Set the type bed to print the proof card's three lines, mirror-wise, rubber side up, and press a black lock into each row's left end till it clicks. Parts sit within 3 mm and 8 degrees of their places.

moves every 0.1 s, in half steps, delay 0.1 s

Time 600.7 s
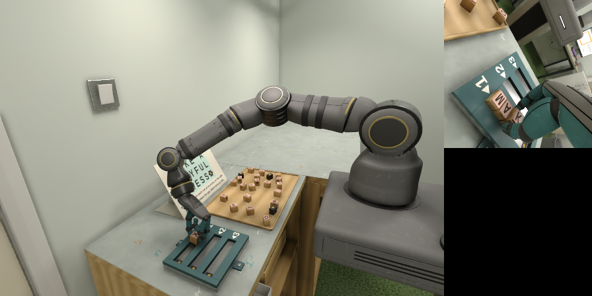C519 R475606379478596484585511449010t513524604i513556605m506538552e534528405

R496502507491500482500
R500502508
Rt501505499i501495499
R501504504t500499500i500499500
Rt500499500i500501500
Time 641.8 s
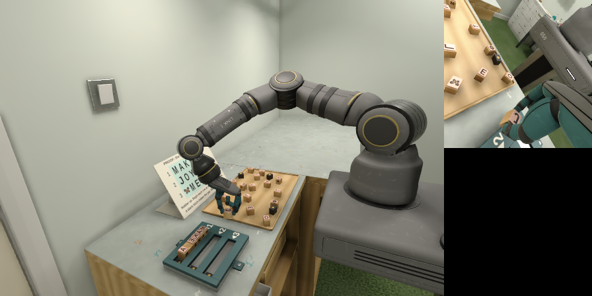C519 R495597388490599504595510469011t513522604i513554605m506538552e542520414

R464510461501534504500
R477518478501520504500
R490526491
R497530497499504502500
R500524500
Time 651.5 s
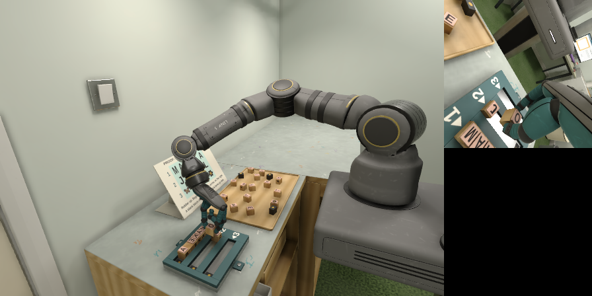C519 R487599377478596485586512451010t513523604i513555605m506537554e543523416

R499524502
R501512503
hold
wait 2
R501504503502502501500
R503510503501502503500
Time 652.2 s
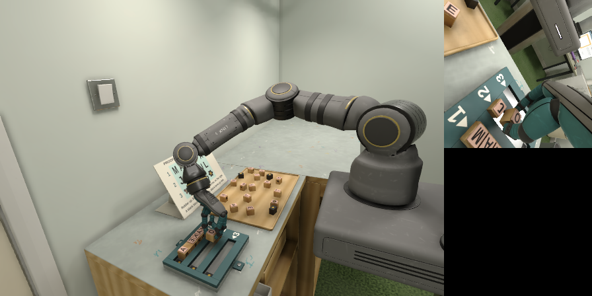C519 R487603377477596485586512450010t513523604i513555605m506537554e543525416

R503514503501502503500
R503514503
R503508503
R506504502
R504502501499500497500
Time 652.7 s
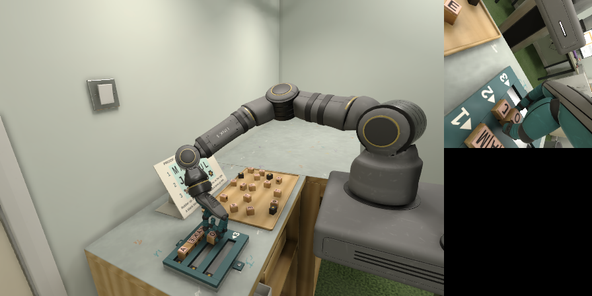C519 R487605377476596486585514449010t513523604i513555605m506537554e543526417

R501504503496500492500
R496504505492500485500
R496504507489500482500
R498504508490500484500
Rt501508498i501491498m500500499
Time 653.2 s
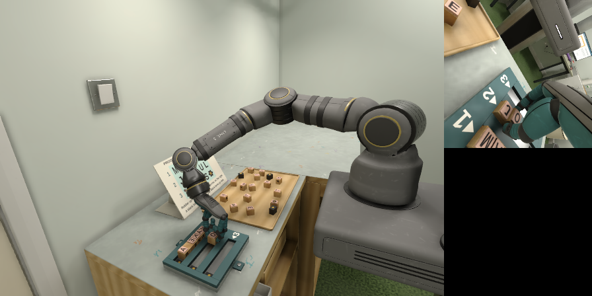C519 R487606378483597482586506449010t513524604i513555605m506537554e541529415

Rt501503499i501497499
Rt500499500i500501500m500500501
Rt500498500m500500501
R501500503t501498500i500501500
Rt501497500i500502500
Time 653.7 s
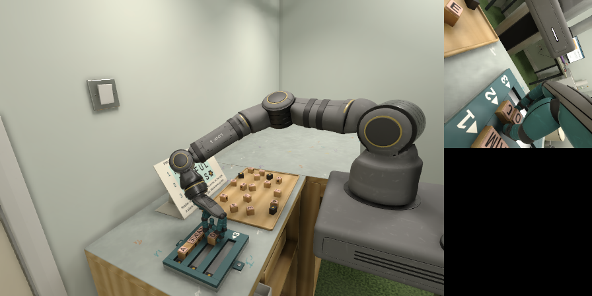C519 R487607378486597480586501449013t512522604i512557605m506537554e540531415

Rt500495500i500504500m500500501
Rt500496500m500499504
Rm500499506
Rm499499506
Rm499500505
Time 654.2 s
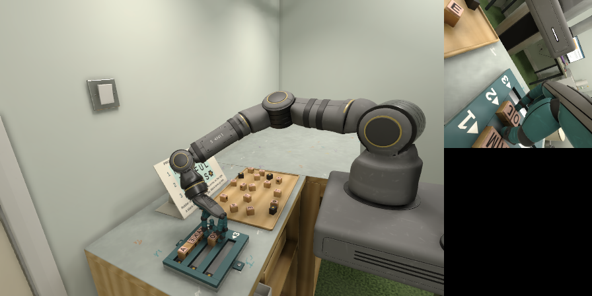C519 R487607379486597480586501449019t512517604i512561605m506536558e540531415

R500488500
R501474503
R504462508
R509458518502496501500
R519460539504490499500
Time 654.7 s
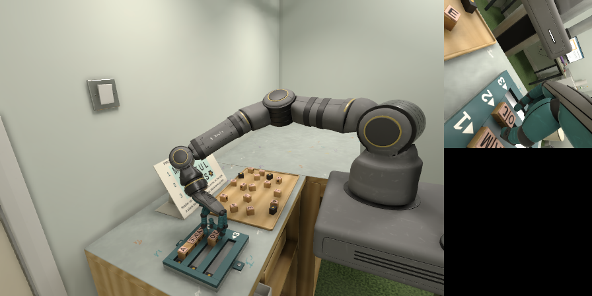C519 R488602379486597480586502449019t512517604i512562605m505536562e542528416

R530466564506484495500e523484520
R543478591508476494500e530486524
R553488611508470494500
R562496624510466495500
R566498632513466493500
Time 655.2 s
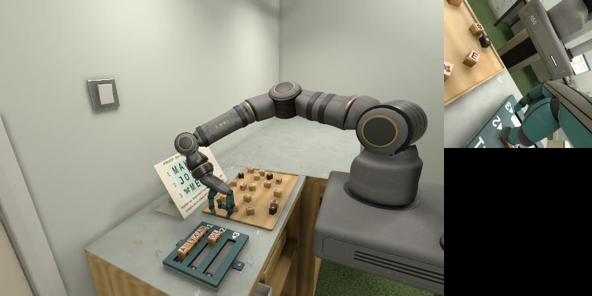C519 R494597393491598483592502460019t513517604i512562605m505536562e547525419

R565498633514466496500
R565500633514464496500
R566500632514464496500
R566502630514464496500
R563506627513466498500
